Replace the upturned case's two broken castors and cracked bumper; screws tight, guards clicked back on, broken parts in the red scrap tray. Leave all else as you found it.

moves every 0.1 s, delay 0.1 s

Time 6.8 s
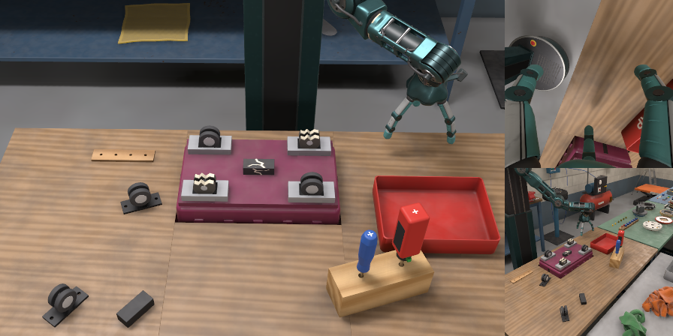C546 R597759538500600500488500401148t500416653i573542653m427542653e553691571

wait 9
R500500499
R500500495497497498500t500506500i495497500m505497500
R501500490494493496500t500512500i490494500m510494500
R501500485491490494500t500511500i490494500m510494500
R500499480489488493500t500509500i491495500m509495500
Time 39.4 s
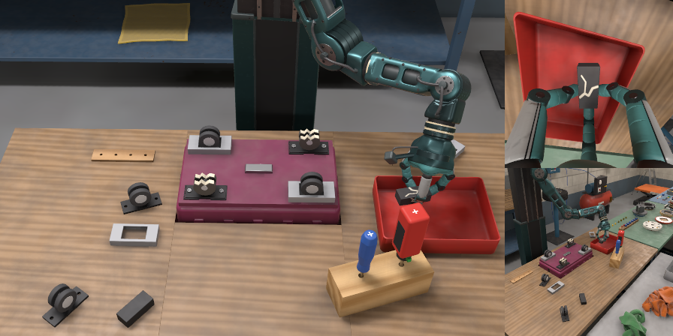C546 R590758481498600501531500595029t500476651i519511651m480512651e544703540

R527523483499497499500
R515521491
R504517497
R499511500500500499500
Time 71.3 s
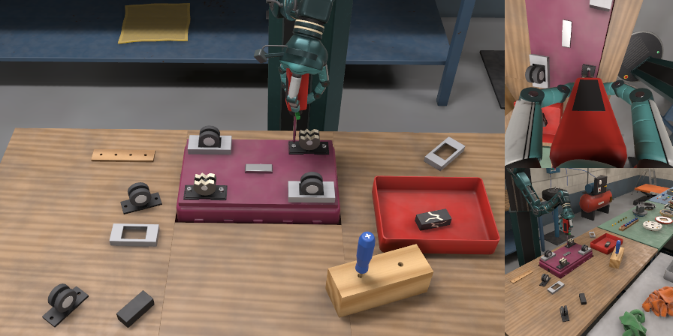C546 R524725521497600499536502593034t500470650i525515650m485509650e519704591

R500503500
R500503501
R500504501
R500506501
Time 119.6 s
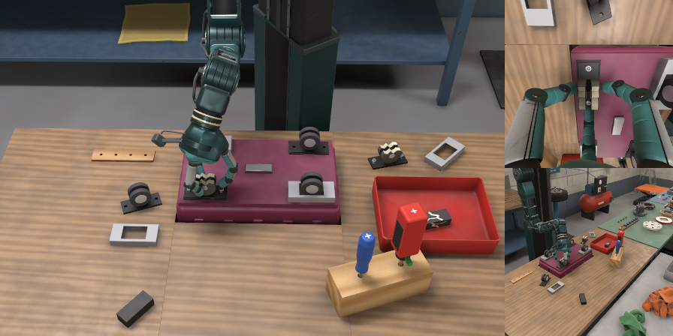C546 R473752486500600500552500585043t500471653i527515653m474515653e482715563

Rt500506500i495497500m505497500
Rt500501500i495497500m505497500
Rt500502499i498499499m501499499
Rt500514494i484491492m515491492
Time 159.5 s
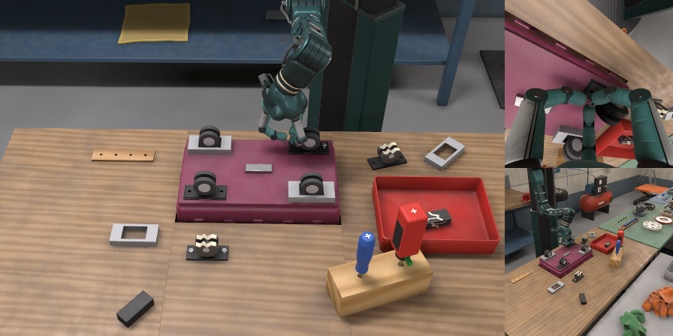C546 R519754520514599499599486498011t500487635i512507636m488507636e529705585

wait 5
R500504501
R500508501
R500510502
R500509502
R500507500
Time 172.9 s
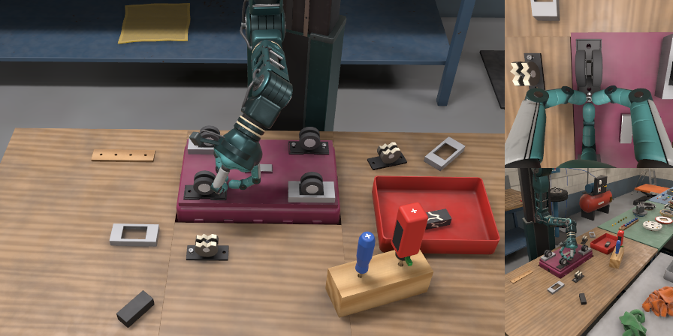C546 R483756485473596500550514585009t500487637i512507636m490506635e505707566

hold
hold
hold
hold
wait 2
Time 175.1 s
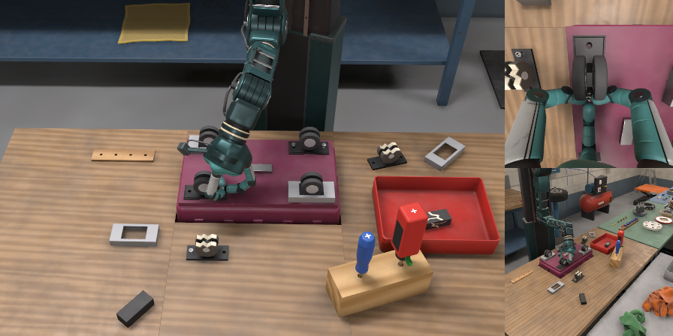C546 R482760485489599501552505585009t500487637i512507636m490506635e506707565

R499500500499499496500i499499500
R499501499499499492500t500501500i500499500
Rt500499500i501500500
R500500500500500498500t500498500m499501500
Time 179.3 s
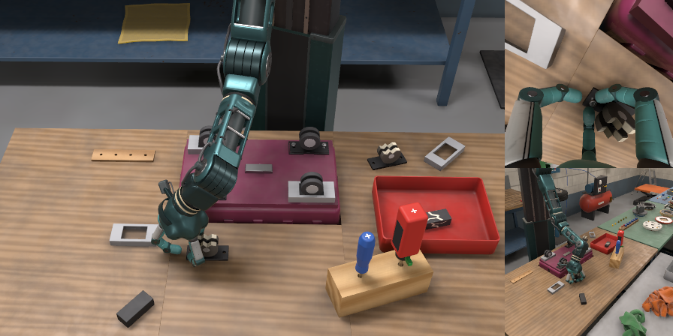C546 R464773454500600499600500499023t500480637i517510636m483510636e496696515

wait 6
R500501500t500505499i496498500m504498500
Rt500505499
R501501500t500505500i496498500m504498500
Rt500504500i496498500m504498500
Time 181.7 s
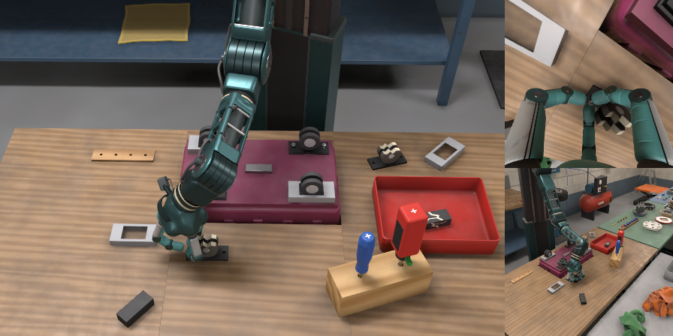C546 R463770454500600499600500499011t500486636i512507636m488507636e496696516

R481474516500500498500
R473478528501500496500
R474480537501500495500
R482481542500501494500
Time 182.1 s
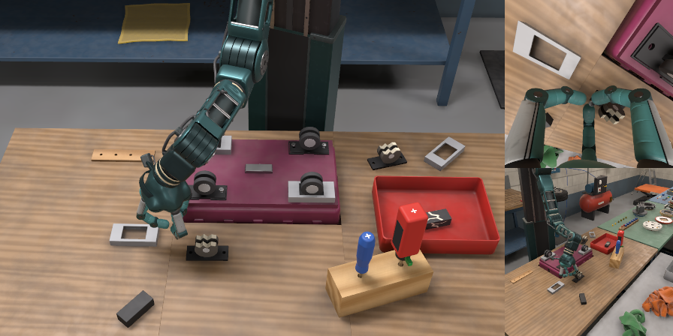C546 R455759463504600500600496499011t500486636i512507636m488507636e494699523

R497482543500501495500
R511483542501500495500
R519489535501500496500
R520496527501500497500
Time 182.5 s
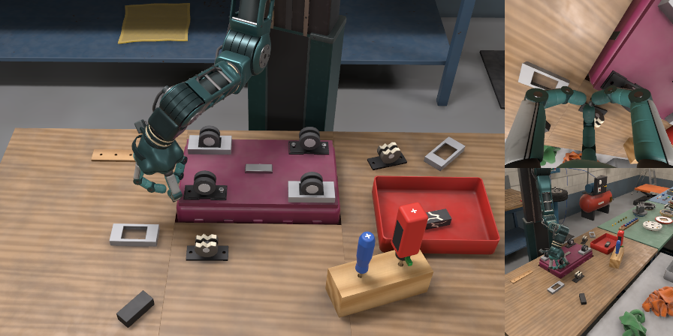C546 R455752480512599499599488498011t500486636i512507636m488507636e495704536

R515504515
R509510505500500499500
R504508500
hold
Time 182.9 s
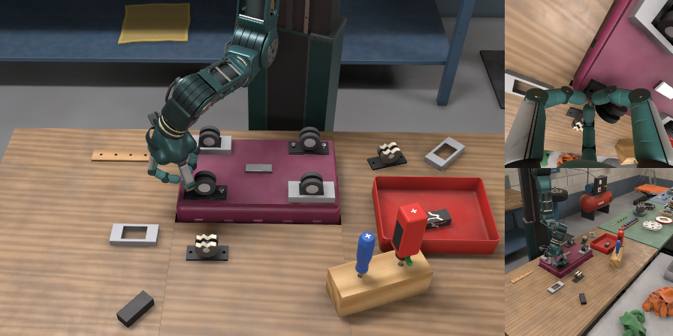C546 R461754486514599499599486498011t500486636i512507636m488507636e499706544

hold
hold
R500500500
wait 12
R500505500
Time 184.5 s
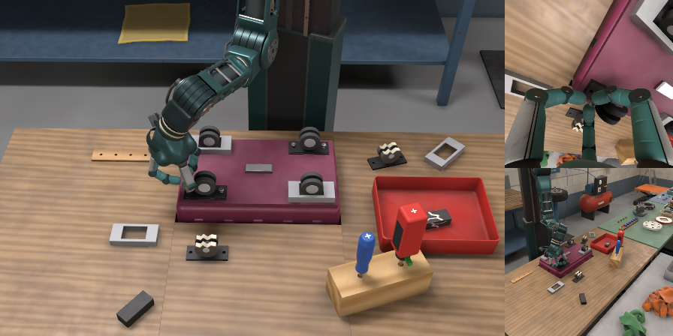C546 R461754486514599500599486498011t500486636i512507636m488507636e499706544

R501509500
R501511501
R501510501
R501507500
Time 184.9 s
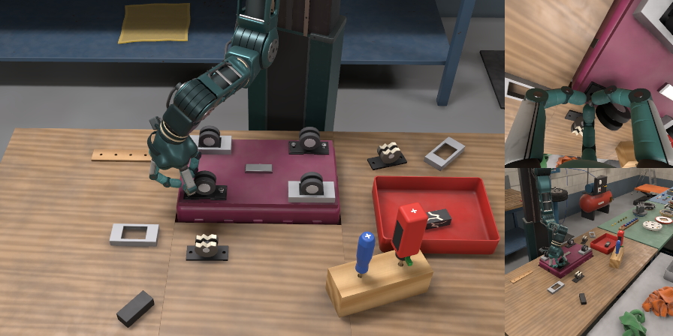C546 R461757486514599500599486498011t500486636i512507636m488507636e499706545

R501504499
R501502499
R501502499
R501502499500500501500
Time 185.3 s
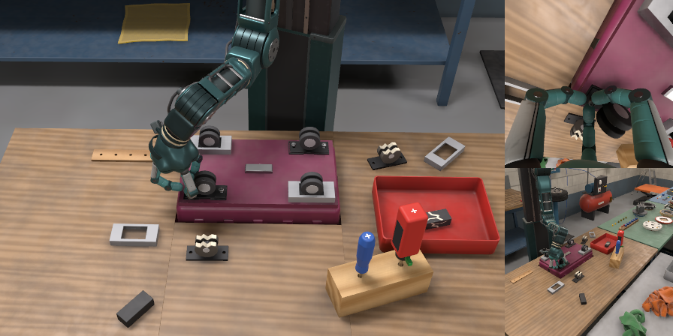C546 R462759486514599500599486498011t500486636i512507636m488507636e499706545

R501501499500500503500
R501501500500500506500
R500501500500500506500
R500500500500500504500
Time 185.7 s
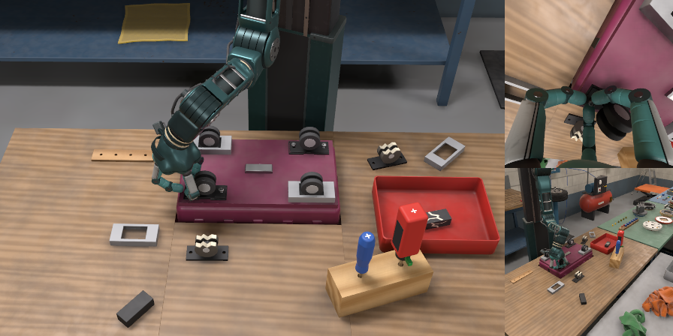C546 R462760486509600500600491498011t500486636i512507636m488507636e500706546

hold
hold
hold
hold
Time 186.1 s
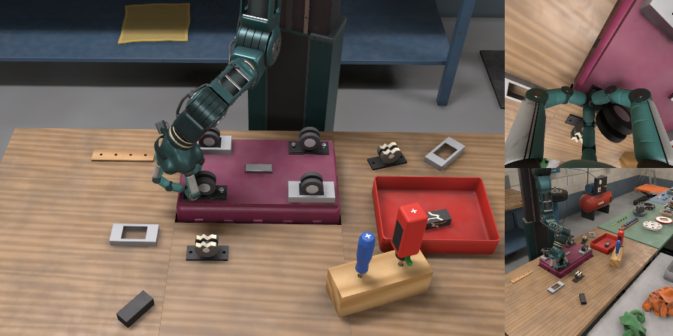C546 R462760485506600500600494498011t500486636i512507636m488507636e501706546

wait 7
R500501501500499501500
R501503501500499502500t500497500i502501499m498501499
Rt500495500i504503500m496502500
Rt500495500i505503500m495503500
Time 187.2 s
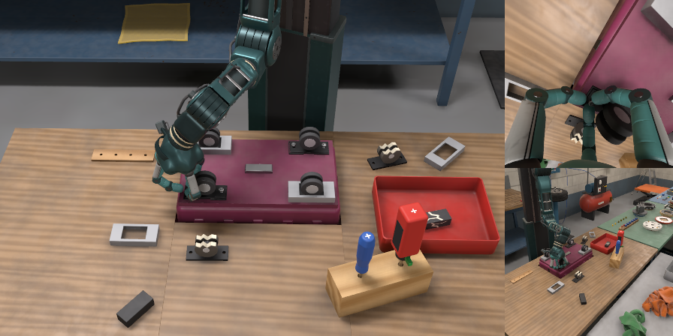C546 R462760486504600500600496499012t500486636i512507636m487507636e501707547

hold
R499497500
R498487500
R497476500
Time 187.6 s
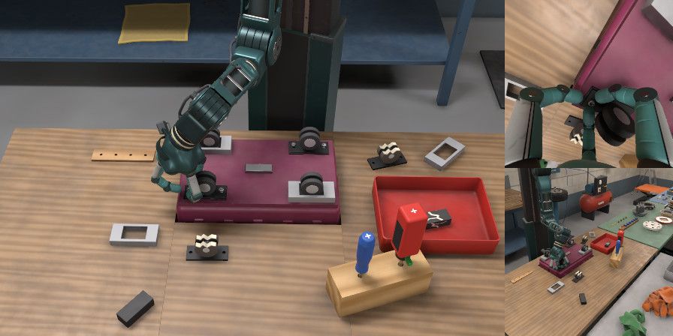C546 R462760486504600500600496499022t500481636i517510636m483510636e501707547

R498471500
R499473500
R499484500
R499494500
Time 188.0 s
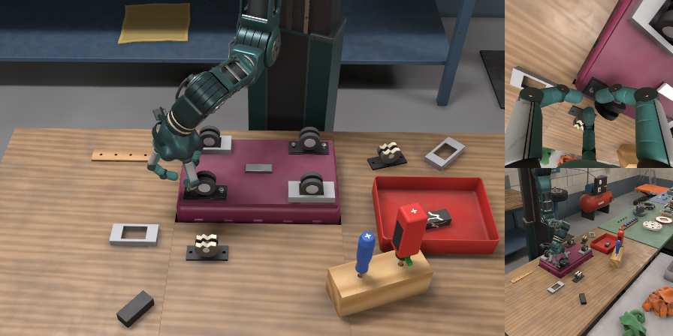C546 R461749486504600499600496499023t500481636i517510636m482510636e501706545

R500500500501501500500
hold
hold
Rt500499501i500500501m500500501
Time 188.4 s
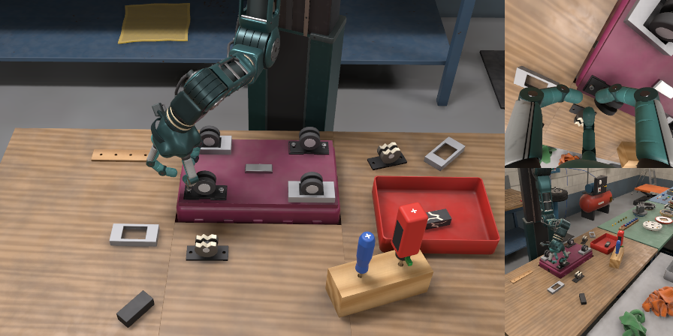C546 R461748486504600500600496498023t500481636i517510636m482510636e500706545

Rt500492507i506504507m494503507
Rt500476515i523513516m477513516
Rt500456516i539523516m461523516
Rt500449509i546527508m454527508
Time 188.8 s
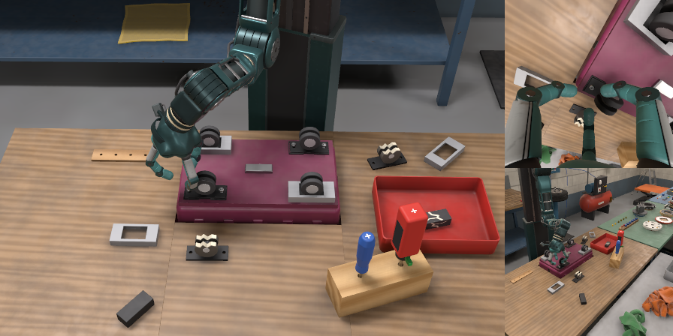C546 R461748486504600500600496498055t500464648i531518649m469518649e500706544

Rt500461501i534520500m466520500
Rt500479497
Rt500492498
hold
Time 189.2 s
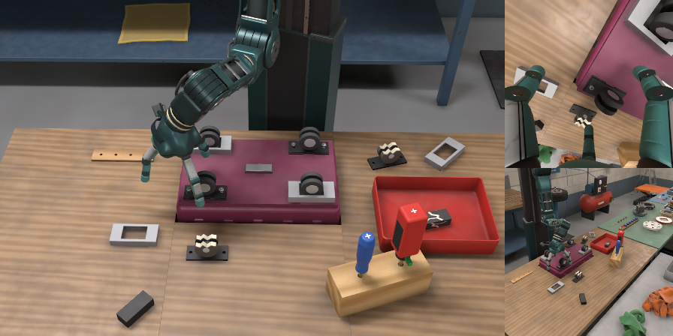C546 R461748486504600500600496498148t500417653i572541653m428541653e500706545

hold
hold
R510500494t500507500i497498500m503498500
R520500486500499501500t500513500i492495500m508495500
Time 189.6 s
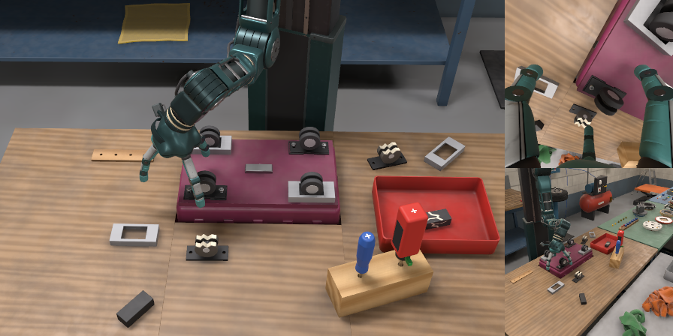C546 R461748486504600500600496498148t500416652i572542652m428542652e500706545

R529501476t500512500i489494500m510494500
R532504467500500501500t500509500i490494500m510494500
R525508459500500501500t500506500i490494500m510494500
R513512455500500501500t500504500i490494500m510494500
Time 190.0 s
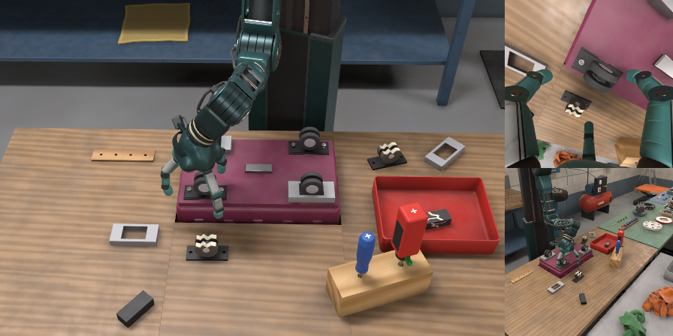C546 R473749474502600500600498498122t500431653i560535653m440535653e501705539

R501512459t500504500i490494500m510494500
R495511466499500501500t500506500i490494500m510494500
R493509475t500508500i490494500m510494500
R495506483t500509500i490494500m510494500
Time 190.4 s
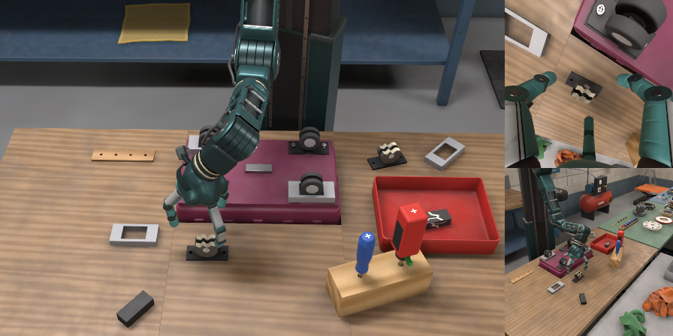C546 R474754458500600501600500499099t500437653i548528653m452528653e501700524

R498503492t500509500i490494500m510494500
Rt500508500i490494500m510494500
Rt500508500i496497500m504497500
Rt500510500i496498500m504497500
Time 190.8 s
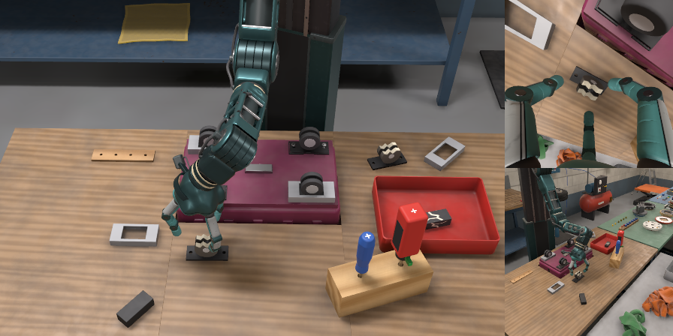C546 R473756455500600500600500499073t500448653i536521653m464521653e500698520

Rt500512500
Rt500501499i495497499m505497499
Rt500500499
Rt500501500i499500500m501500500
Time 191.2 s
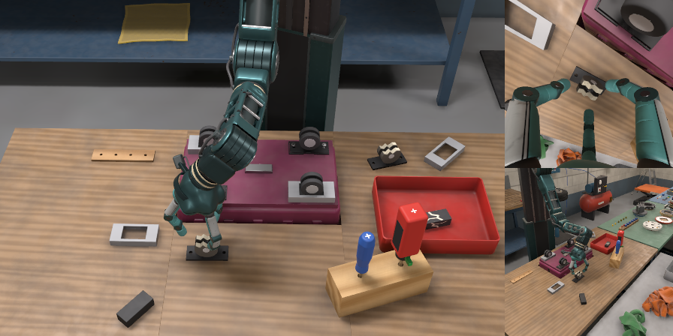C546 R473756455500600500600500499062t500457652i532519652m468519652e500698520

Rt500505500i499499500m502499500
hold
R500501500t500501500i498499500m502499500
R499510498500499500500t500504500i496498500m504498500
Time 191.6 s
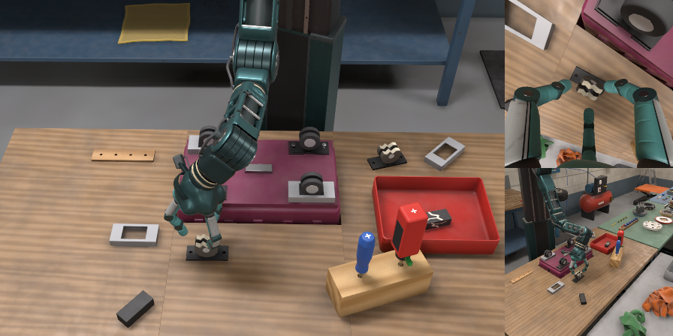C546 R473756455500600500600500499057t500461652i531518652m470518652e500698520

R499520497
R500523498t500504500i496498500m504498500
R500520499t500504500i497498500m504498500
R500512500t500504500i496498500m504498500
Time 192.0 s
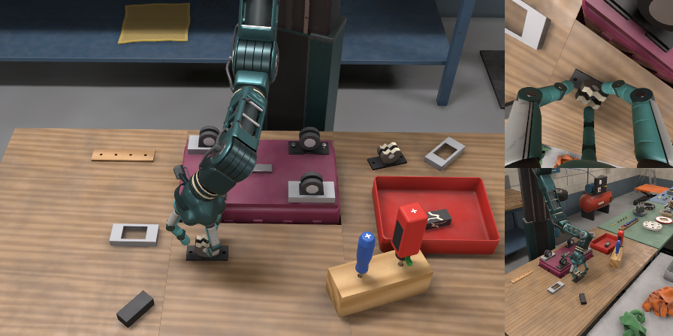C546 R473763454500600500600500499048t500465652i527515652m474515652e500698519

Rt500504500m504498500
Rt500504500i497498500m504498500
Rt500504500i497498500m504498500
Rt500504500i497498500m504498500
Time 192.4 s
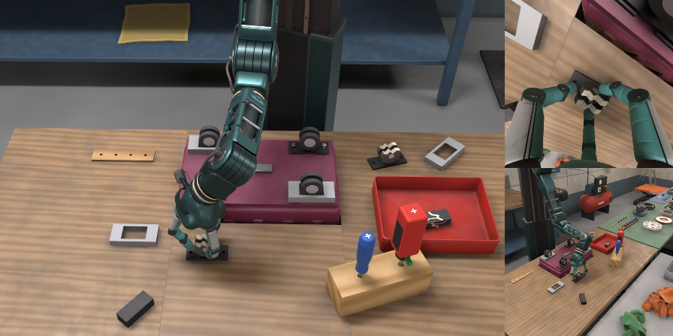C546 R472765454500600500600500499038t500470652i523513652m478513652e500698519

Rt500504500i501500500m499500500
Rt500504500
R500501500t500504501
Rt500504500
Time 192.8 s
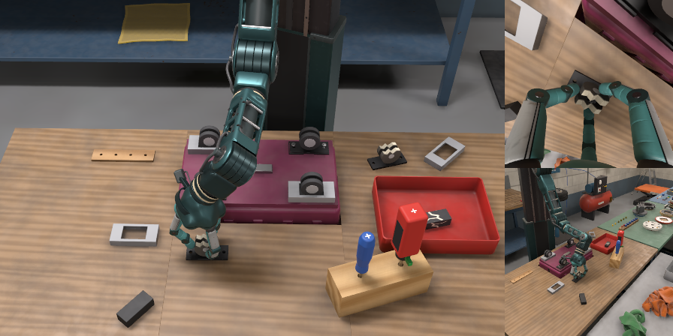C546 R472765454500600500600500499036t500475652i524514652m477513653e500698519

Rt500505500
Rt500506500
hold
Rt500505500
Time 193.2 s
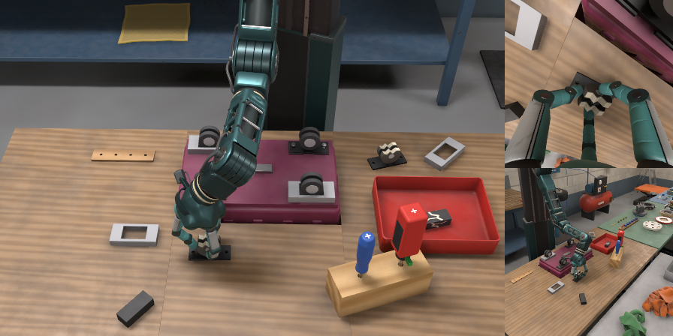C546 R472766454500600500600500499032t500481653i524514652m477513652e500698519

Rt500506500
Rt500506500
Rt500506500
Rt500506499
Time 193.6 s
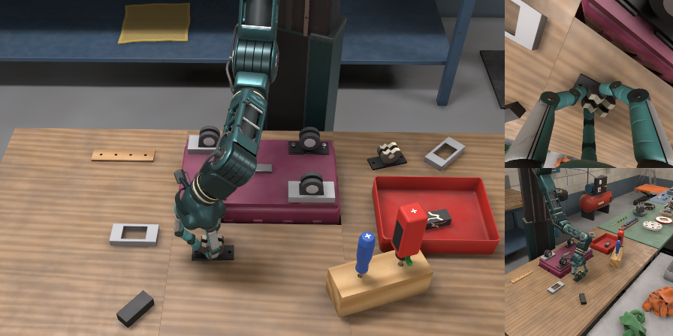C546 R472765454500600500600500499028t500487653i524514652m477513652e500698519

Rt500506499
Rt500506500
Rt500505497i493496497m508496497
Rt500515490i477487489m523487488
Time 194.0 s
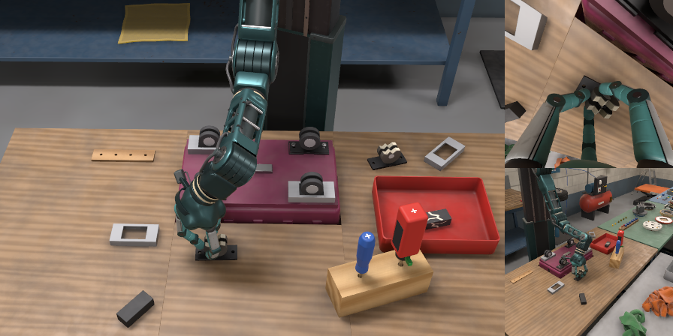C546 R472765454500600500600500499023t500494653i524514652m477513652e500698519

R500498500t500524482i466480478m535480477
R500489500t500525481i464479474m536479473
R500480500t500523483
R500476500
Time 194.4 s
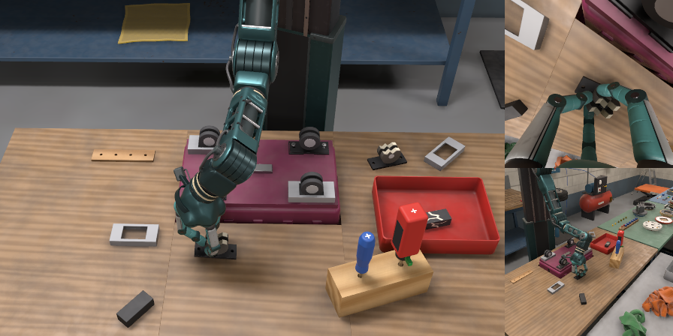C546 R472763454500600500600500499015t500499649i520512651m480511651e500698519

R500478500
R500487500t500521484m536479473
hold
hold
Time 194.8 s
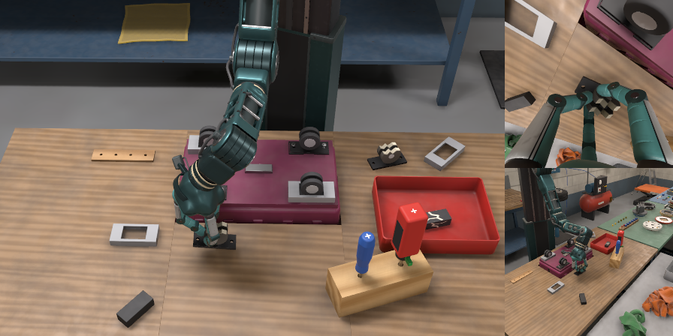C546 R473755454500600500600500500015t500499649i520512651m480511651e500698520

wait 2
B502500504
Rt500521485 B508500516
B517501534
R500501497501499500500 B525501551
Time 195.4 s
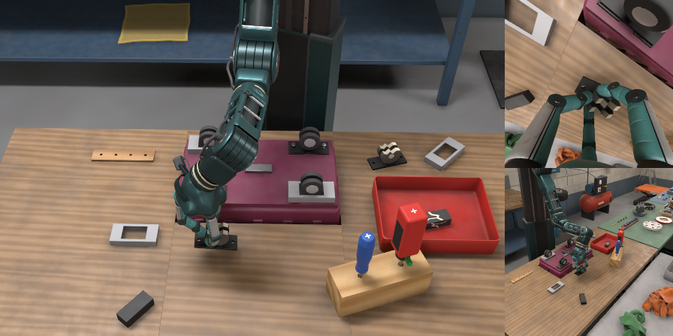C546 R474755453500600500600500501015t500499649i520512651m480511651e500698518

R501502496 B531502562
B534502567
B534502567
R501499501t500520486i464480474m537479472 B530502561
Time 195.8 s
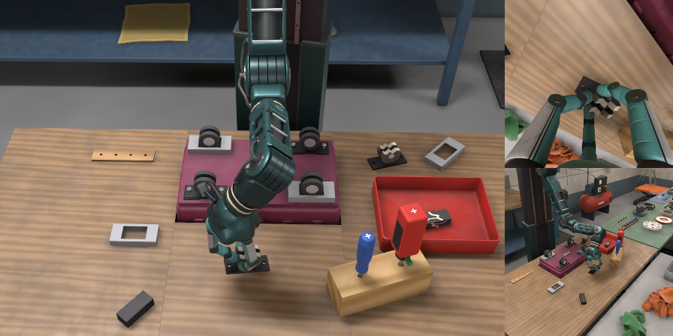C546 R492756436500600501598500519015t500499649i520512651m480511651e507698505

B525501551
B518501535
R499499502 B509500518
R498499501
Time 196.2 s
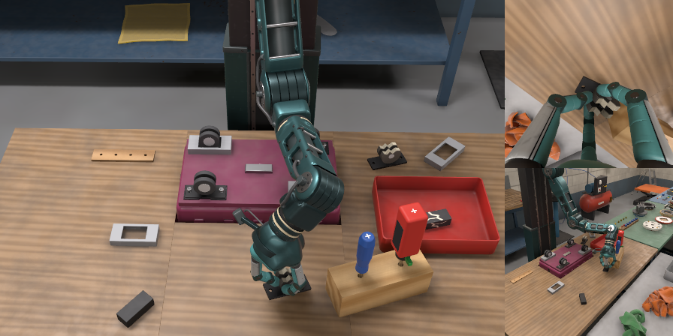C546 R510756423500600501594500534015t500499649i520512651m480511651e514698494

hold
Rt500519486i464480473m537480472
hold
R500501499
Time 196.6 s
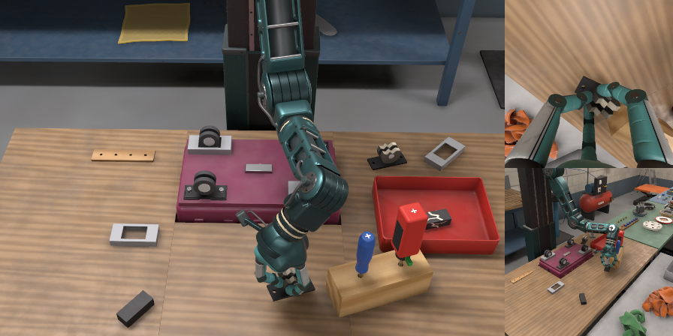C546 R511755424500600500594500535015t500499649i520512651m480511651e514698494

hold
Rt500519487i464481473m537480472
Ri464481473m537480472
Ri464481473m537480472
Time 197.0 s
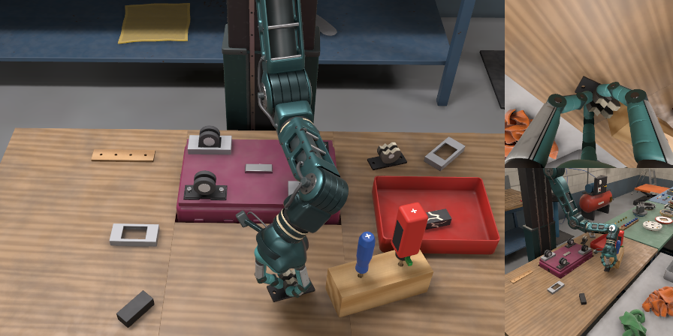C546 R511756423500600501594500535015t500499649i520512651m480511651e514698494

Ri464481473m537480472
R501498502500499500500i463481473m537480471
R505492510500496500500i463481473m537480471
R510484520500493500500i463481473m537480471
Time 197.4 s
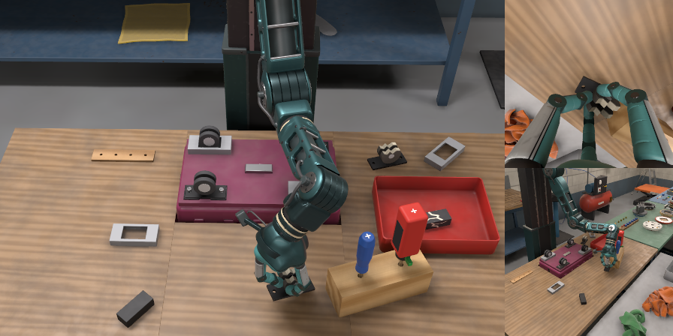C546 R511755424500600500594500535015t500499649i520512651m480511651e514698494

R516477531500489500500t500518487i463481472m537480471
R521474538500487500500i463481472m537480471
R527476539501486500500i463481472m537480471
R533481536501485500500t500518488i463481473m537480471
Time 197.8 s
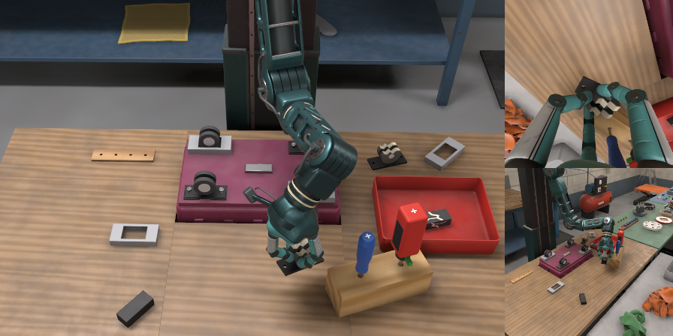C546 R517747435500600500588500548015t500499649i520512651m480511651e514703506

R539488531501484500500i463481473m537480471
R542494528501484499500i463481472m537480471
R545498527501485499500i463481472m537480471
R547500526501486499500i463481472m537480471
